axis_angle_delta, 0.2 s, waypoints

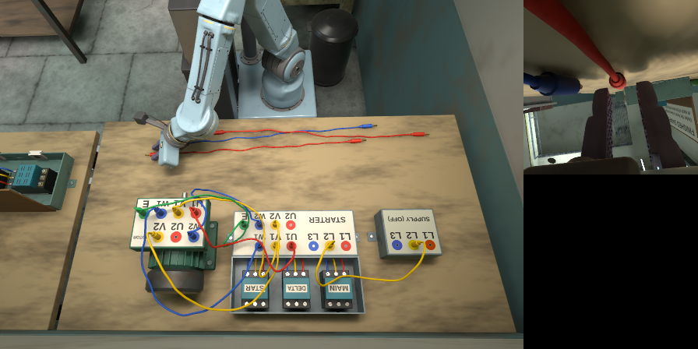R -303 -340 23, -74 -4 -67, 5 -100 0, 20. Base. Camera 13 -753 779, -3 40 -92, 100 -1 -4

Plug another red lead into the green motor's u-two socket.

position: -0.1 0.0 -0.7; rotation: -0.14 0.49 0.86 0.1; gripper: 2.1
base: 0.0 0.0 0.0
